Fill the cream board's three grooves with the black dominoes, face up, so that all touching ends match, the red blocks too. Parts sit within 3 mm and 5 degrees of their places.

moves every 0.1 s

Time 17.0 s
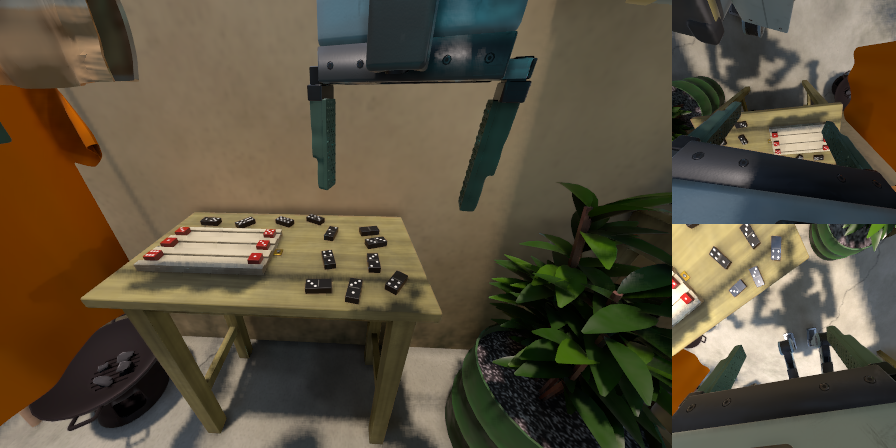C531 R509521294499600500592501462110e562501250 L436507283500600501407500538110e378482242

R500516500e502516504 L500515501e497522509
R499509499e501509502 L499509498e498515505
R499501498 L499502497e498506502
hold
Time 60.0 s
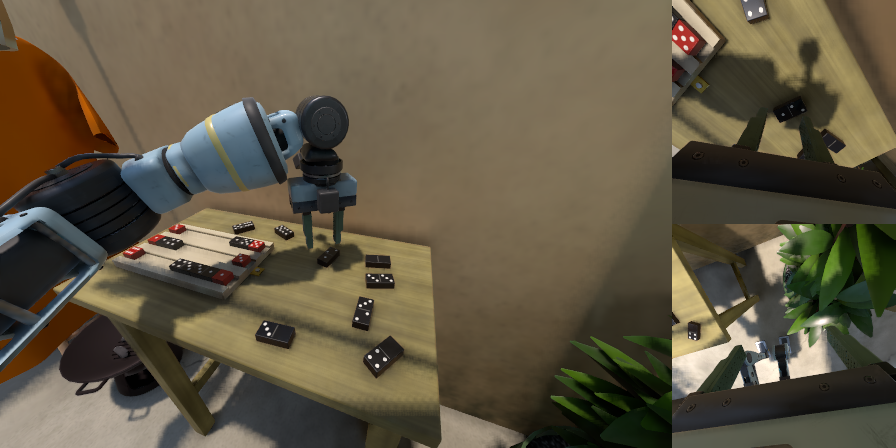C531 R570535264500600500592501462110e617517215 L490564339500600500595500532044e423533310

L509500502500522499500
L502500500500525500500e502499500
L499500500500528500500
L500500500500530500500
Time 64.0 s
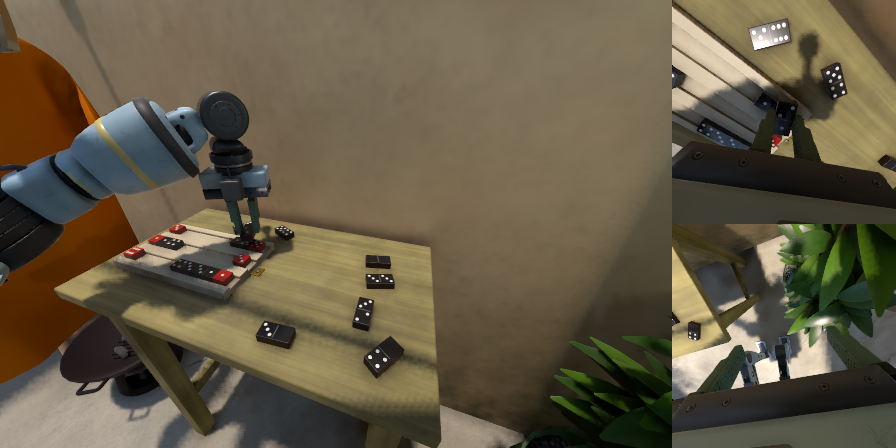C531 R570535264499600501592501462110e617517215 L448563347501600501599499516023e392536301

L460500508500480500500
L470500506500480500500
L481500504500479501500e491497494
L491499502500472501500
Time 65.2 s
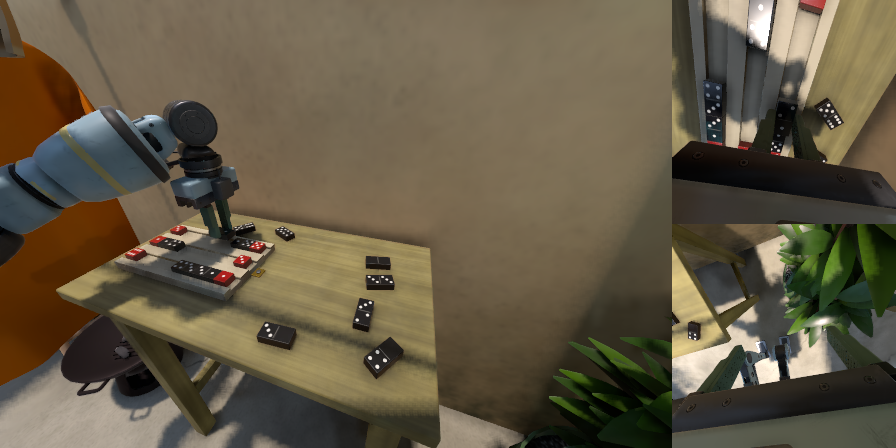C531 R570536264499600500592501462110e618517215 L434566351500600501531499595023e385537297

hold
L500503500500500499504
L500507500
L500509499
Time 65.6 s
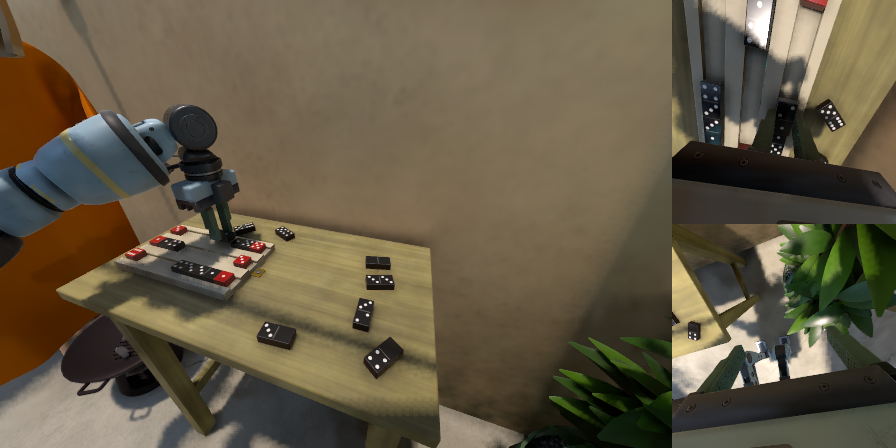C531 R570536264499600501592501462110e618517215 L434568350501600501531499595023e384538297

L501509499
L502507500
L502505500
hold
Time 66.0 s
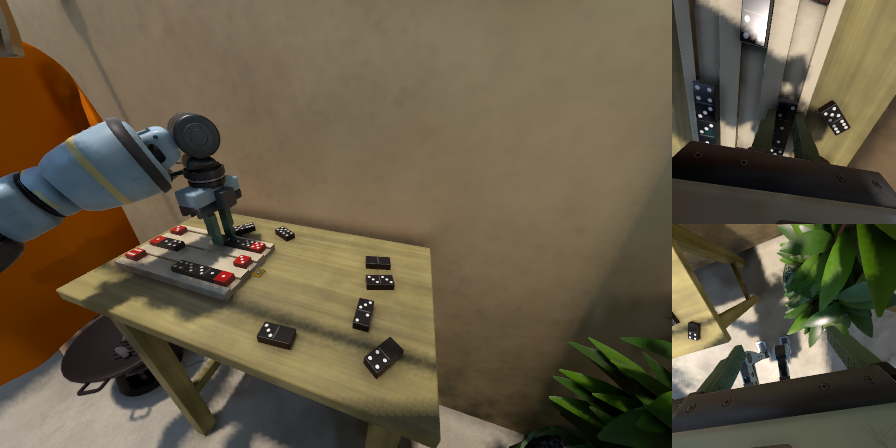C531 R570536264499600501592501462110e618517215 L435571350501600501531499595023e384539297

hold
hold
L500500500500500500510
L500500500500500500509
hold
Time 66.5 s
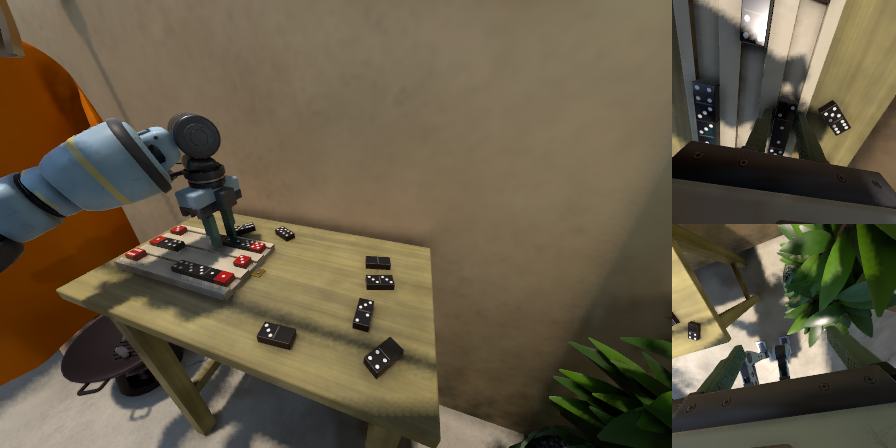C531 R570536264499600501592501462110e618517215 L435571350501600501531499595032e384539297

hold
L500496500
L500488500
L505485502500503500512
L513489505500509500500
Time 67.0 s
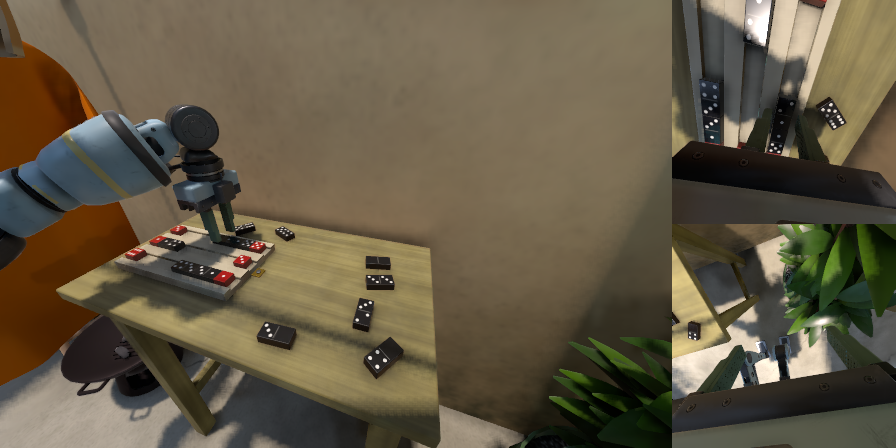C531 R570536264500600501592501462110e618517215 L435567351501600501533499595036e385538298

L523494509500512500500
L532498513500513500500
L538500515500513500500
L539500516500513500500
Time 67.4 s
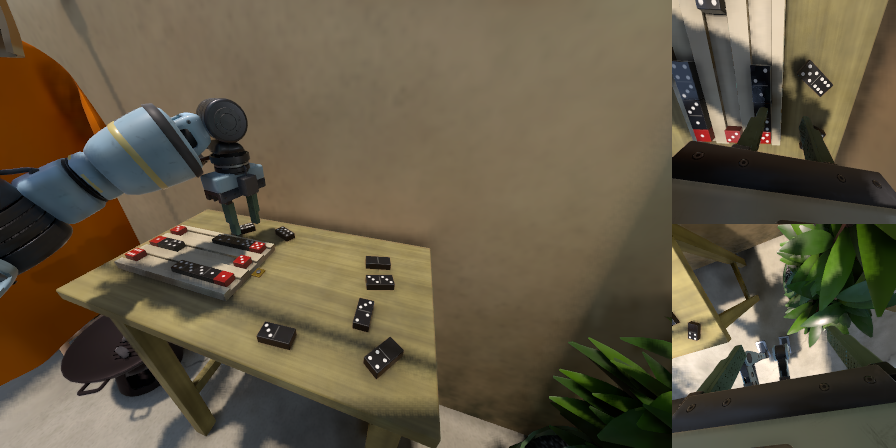C531 R570536264500600500592501462110e618517215 L448565356501600500550499587044e397536304

L536501515501513500500e534492512
L533502514501513500500e533494510
L526503511500512500500e527498507
L518505507500509500500
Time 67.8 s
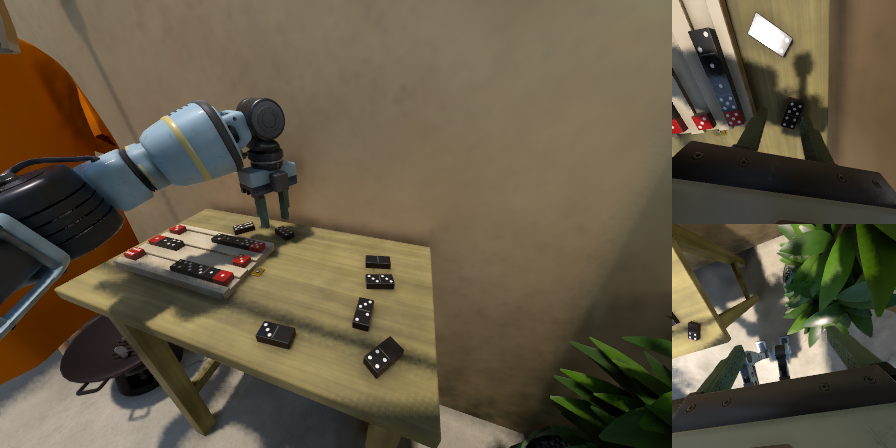C531 R570535264500600501592501462110e617517215 L462565362501600500566499575044e411533308

L509505504501506500500
L504502502
hold
hold
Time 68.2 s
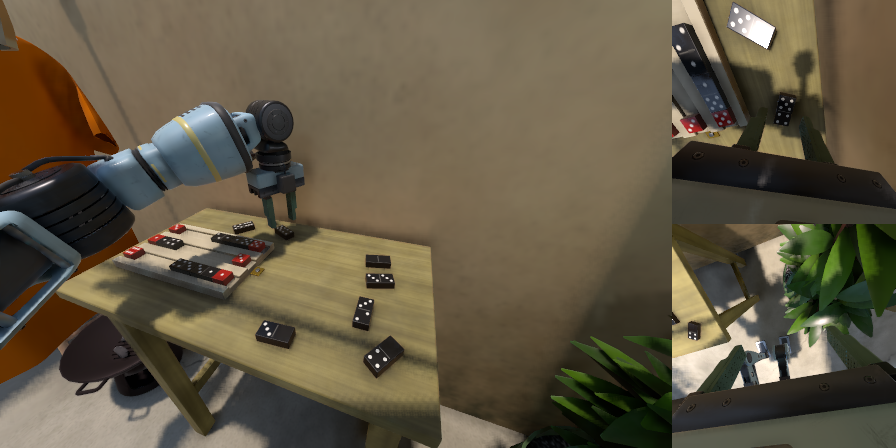C531 R570535264500600501592501462110e617517215 L465566363501600501570499572044e414533309

L500509500
L500517500499499499500
L500517500
L500511500500500500500
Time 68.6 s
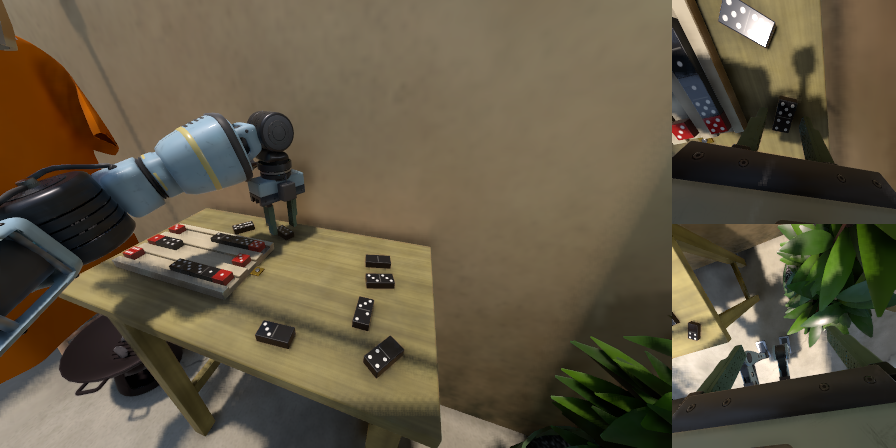C531 R570535264499600500592501462110e617517215 L465571363502600500569499572044e413536309

L500505500
hold
hold
L500500500500500500460
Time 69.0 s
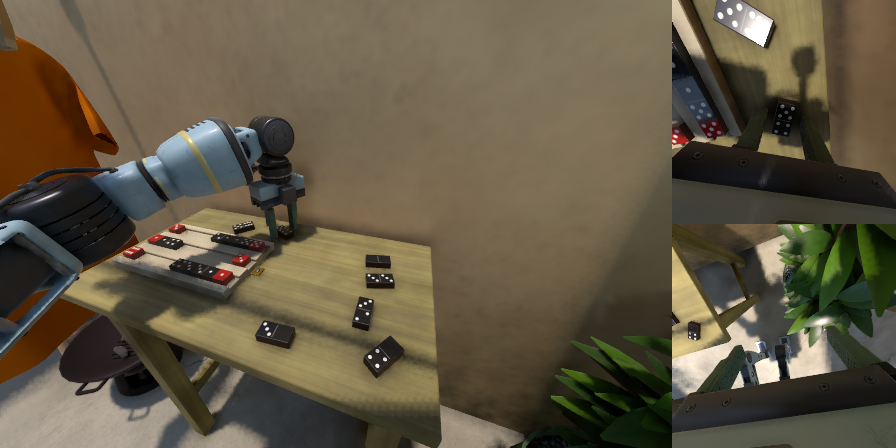C531 R570535264499600501592501462110e617517215 L465573363501600501569499572044e413537309

L500500500500500500460
L500500500500500500460
L500500500500500500470
hold
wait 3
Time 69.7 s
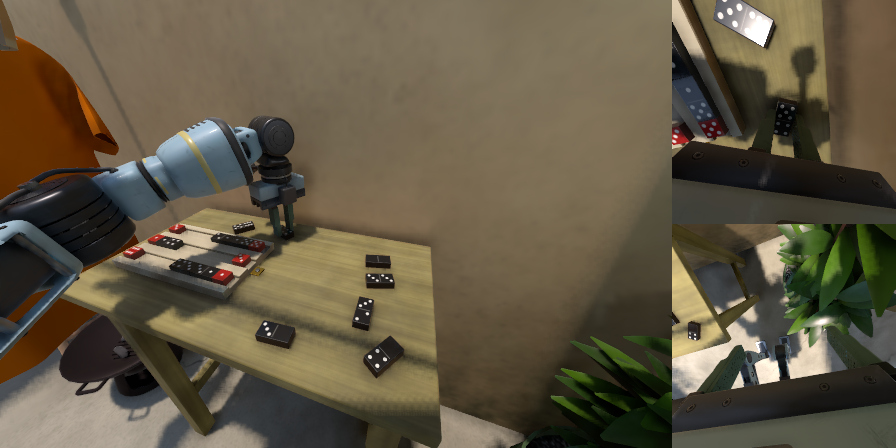C531 R570535264499600501592501462110e617517215 L465573363501600501569499572023e413537309

L500491500
L499481499500499500500
L495475496500496500500
L487477492500493500500
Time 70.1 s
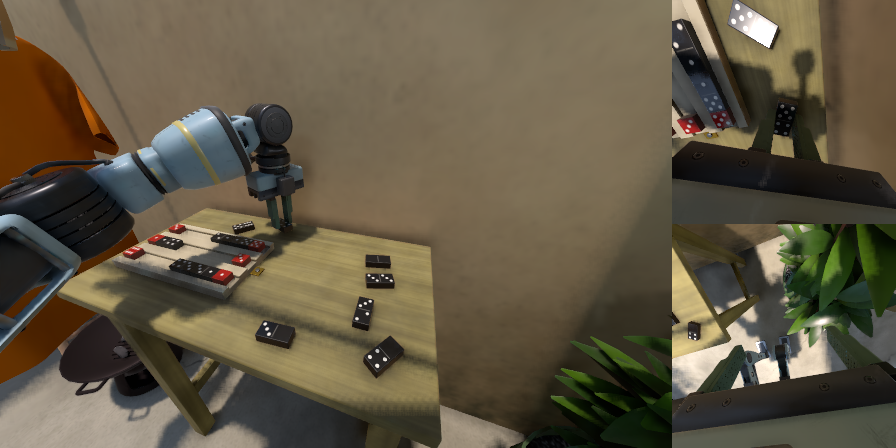C531 R570535264499600501592501462110e617517215 L464566362501600501567499574023e413534308

L476486486500491500500
L467495479500491500500e462500489
L460500475499491500500e455502484
L457500473499491500500
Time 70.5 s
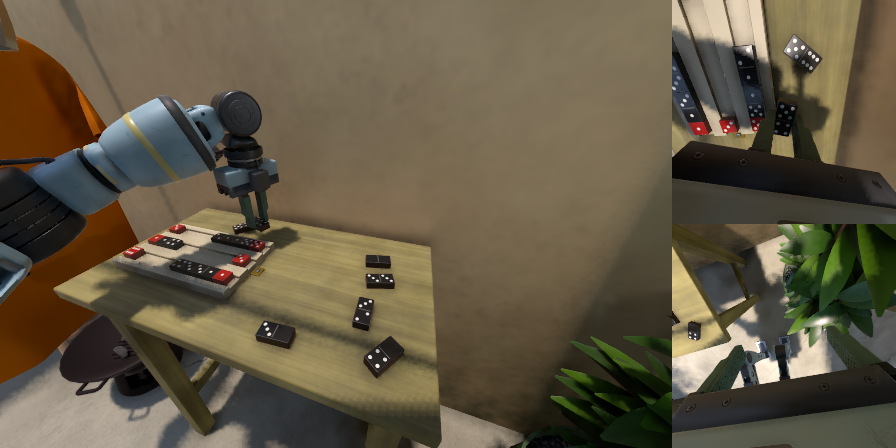C531 R570535264499600501592501462110e617517215 L451563354501600501557499582023e398534304

L455500473500491500500
L455500472500491500500
L456500472499491500500
L457500473499491500500
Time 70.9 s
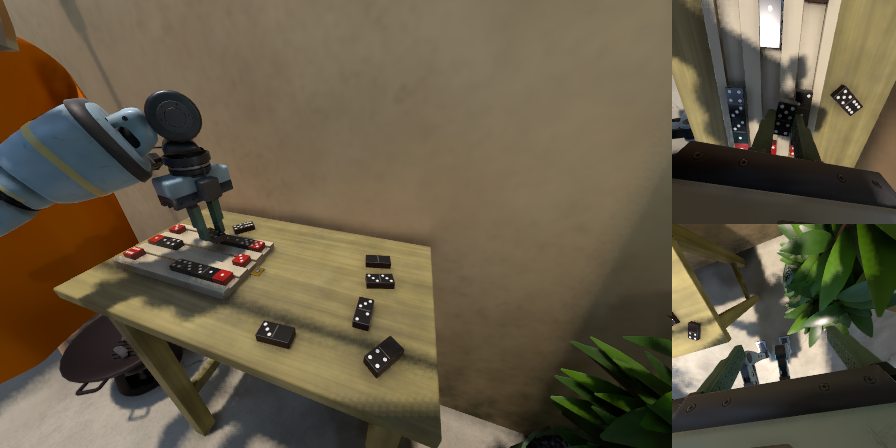C531 R570535264499600501592501462110e617517215 L434563343501600502546498589023e379537293

L459502475499491500500
L465503478499491500500
L475505484499493501500
L484505490500495501500
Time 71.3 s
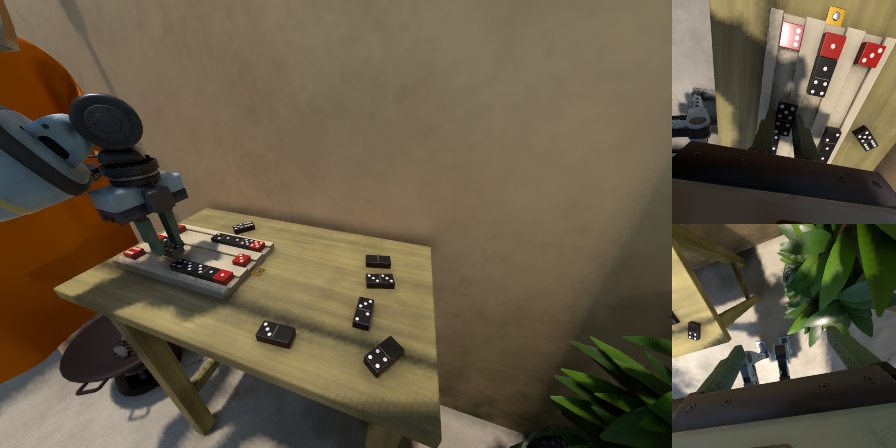C531 R570535264499600501592501462110e617517215 L418564332501600501534499594023e367540281

L492503495
L498501499
hold
hold
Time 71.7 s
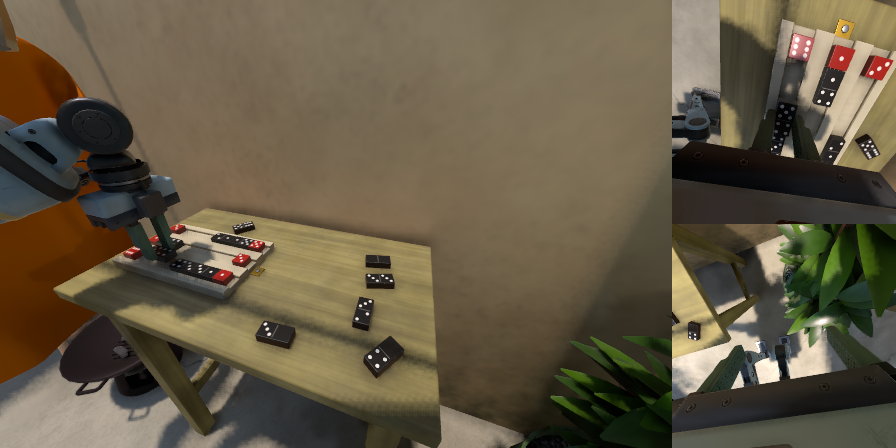C531 R570535264499600501592501462110e617517215 L415565331501600501531499595023e365541280

L500504500500499499504
L500508500
L500510500
L501508500
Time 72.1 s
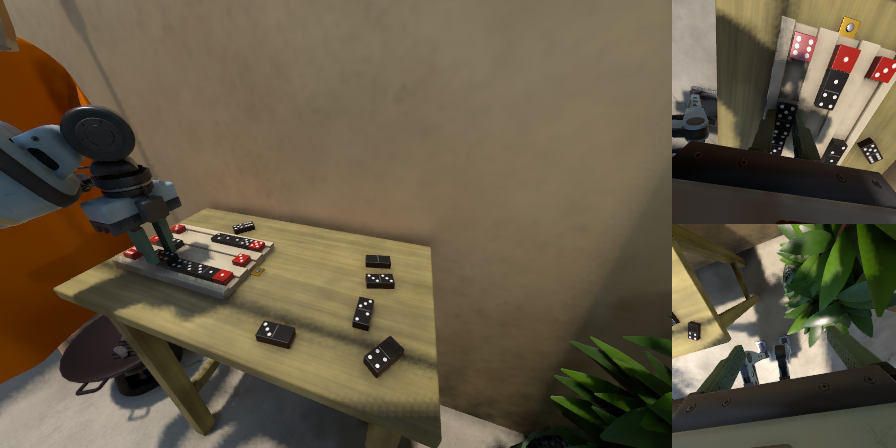C531 R570535264499600501592501462110e617517215 L415568331501600501530499595023e365541279

L502507500
L502505500
L501503500
hold
hold
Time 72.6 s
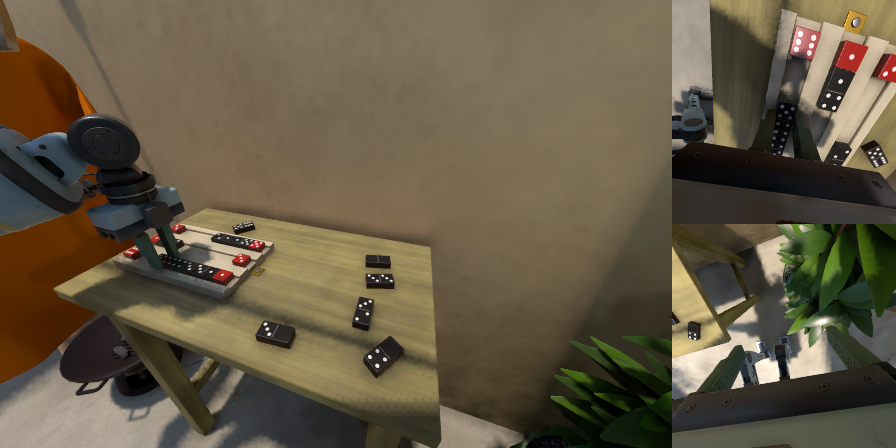C531 R570535264499600501592501462110e617517215 L415570331501600501530499595023e364542279

L500501500499500500510
L500501500500500500509
hold
hold
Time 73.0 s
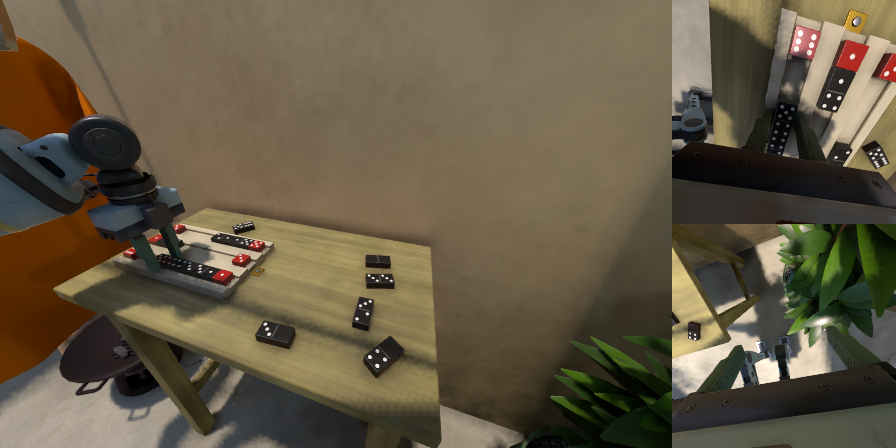C531 R570535264499600500592501462110e617517215 L415571331501600501531499595032e364542279

L500495500
L500487500e502495503
L506485497500500500512e503493504
L515489491
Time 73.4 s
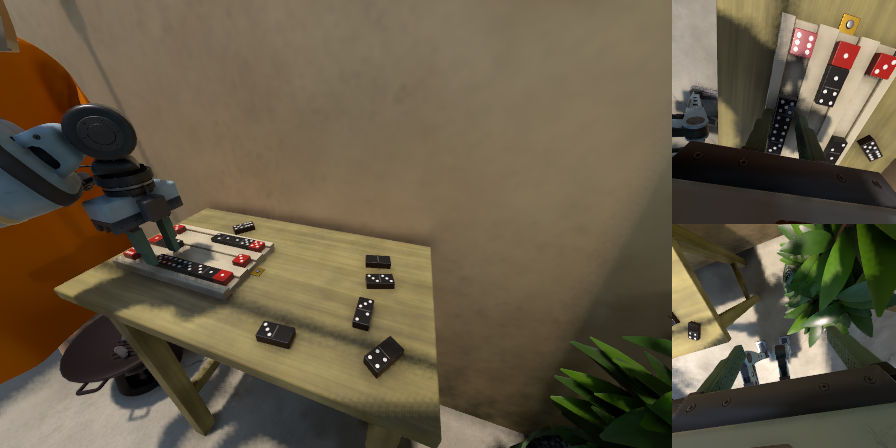C531 R570535264499600501592501462110e617517215 L415567331501600501530499595032e365540280

L525494485500499500500
L534497480
L540500477500499500500
L542501475499498500500e515494516
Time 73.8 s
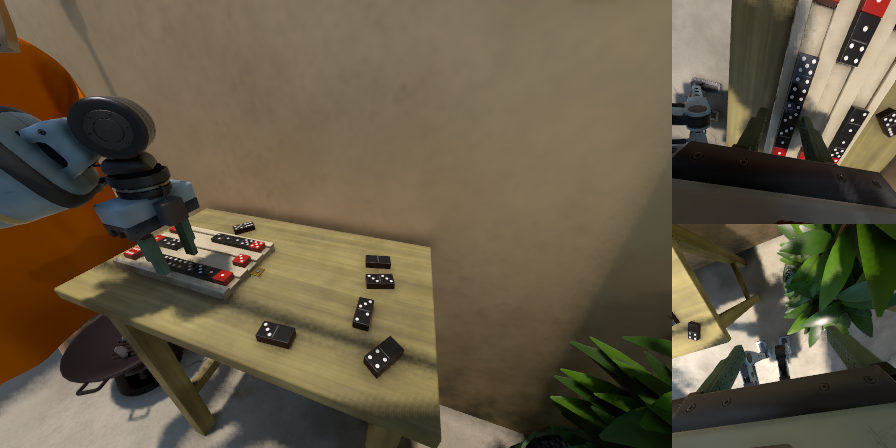C531 R570536264500600500592501462110e617517215 L430565322501600501529499596044e369539284

L541500476e516492516
L541500476500499500500
L542500475500499500500
L542500475
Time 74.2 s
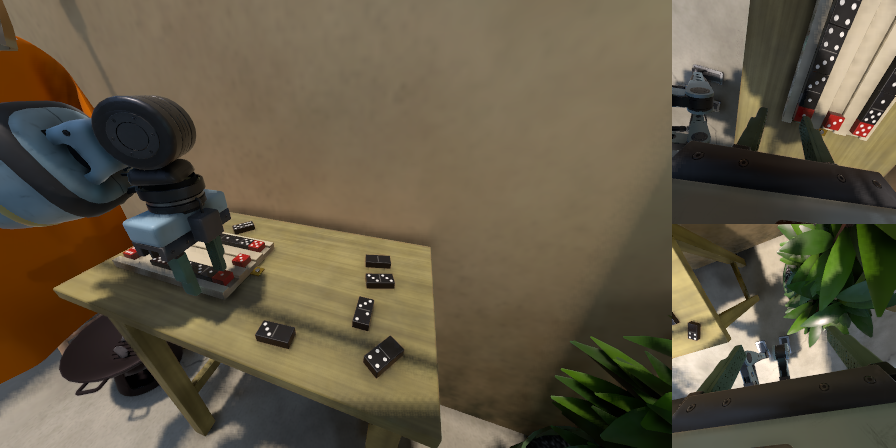C531 R570535264500600500592501462110e617517215 L448565312500600501527499596044e378536292

L542501475500499500500
L542501476500498500500e532491520
L540501477e532489517
L535502479e531490514
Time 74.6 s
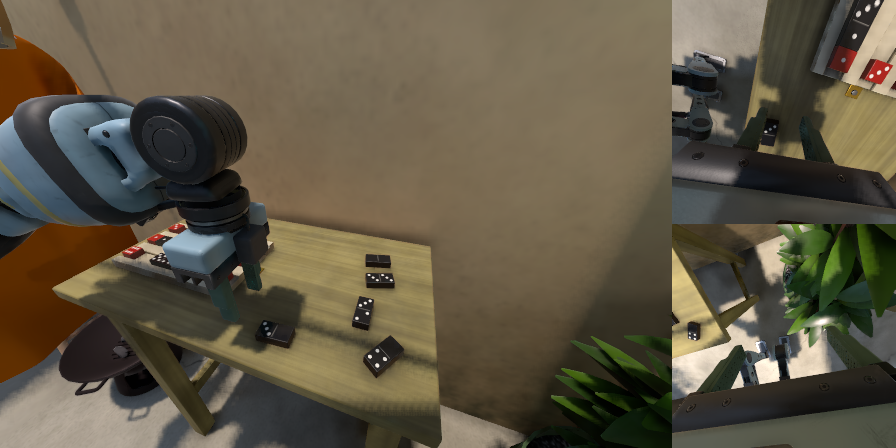C531 R570535264499600500592501462110e617517215 L466565301500600501525499597044e392532301

L528503483500499499500
L519505488
L511505494
hold
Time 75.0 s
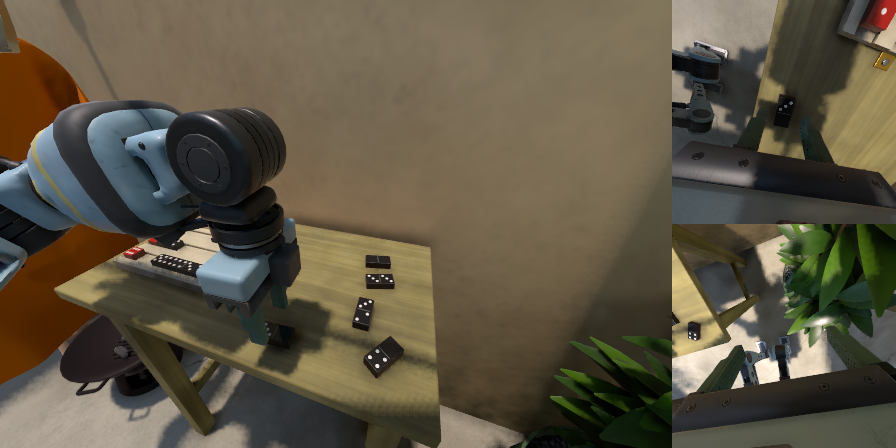C531 R570536264499600500592501462110e617517215 L475567296501600501524499597044e401531304

hold
L500500500
hold
L500504500
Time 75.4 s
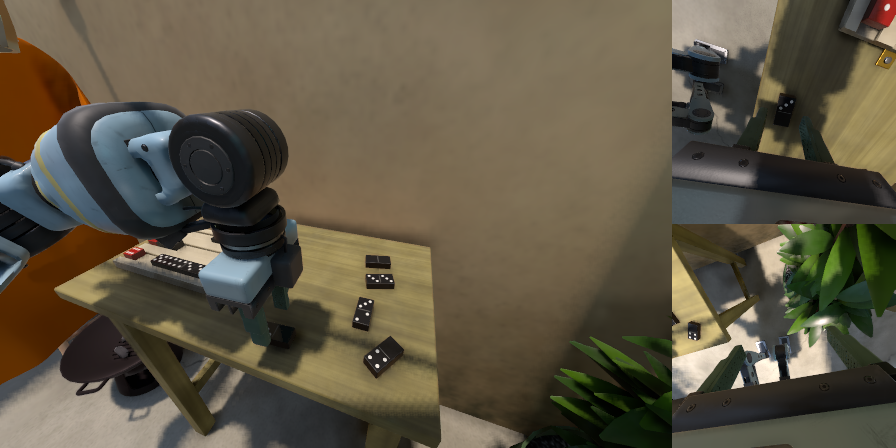C531 R570536264499600501592501462110e617517215 L475568296501600501524499597044e401531304

L501512500499500500500
L501516500
L500513500
L500507500
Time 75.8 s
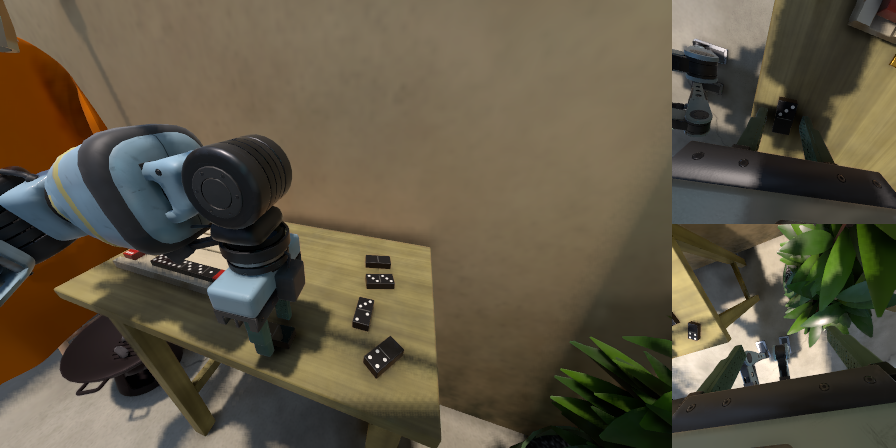C531 R570536264499600501592501462110e617517215 L476573296501600500524500597044e401534305

L500503500
hold
L500500500500500500460
L500500500500499500460
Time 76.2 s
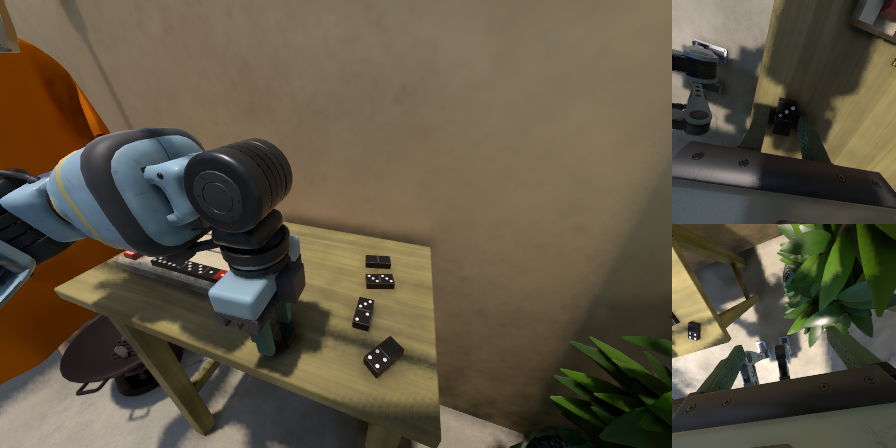C531 R570536264499600501592501462110e617517215 L476574296501600500524500597039e401534305

L500501500500500500461
L500501500500500500500
hold
hold
L500491500
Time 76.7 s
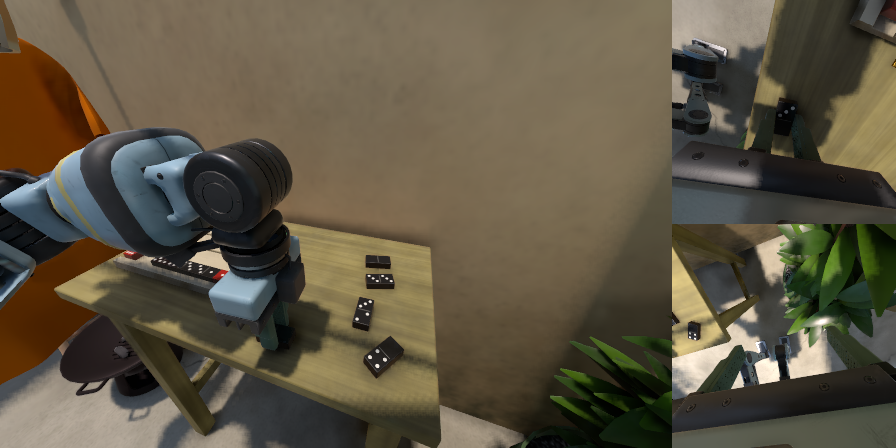C531 R570536264499600501592501462110e617517215 L476573296501600500523500597023e401534305

L499481501500499500500
L496476505500492500500
L491478511500484500500
L484486519500481500500e485493493
